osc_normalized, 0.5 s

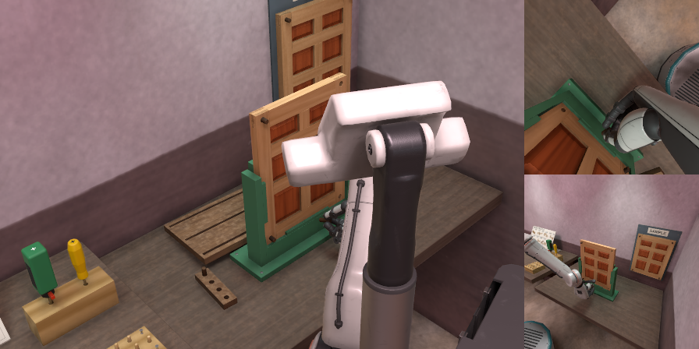R 399 -565 109, 92 -10 -38, -38 -4 -92, 0, tips 21 57 176, 34 78 178, 9 77 178, -15 61 79, -31 60 72. Base. Camera -240 603 1133, 49 -67 -55, -83 -56 -5

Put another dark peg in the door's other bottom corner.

[-0.094, -0.586, -0.092, 0.037, -0.467, -0.216, 1.00, 0.000, 0.000, 0.000, 0.000, 0.000, 0.000, 0.000, 0.000, 0.000, 0.000, 0.000, 0.000, 0.000, 0.000, 0.000, 0.000, 0.000, 0.000]
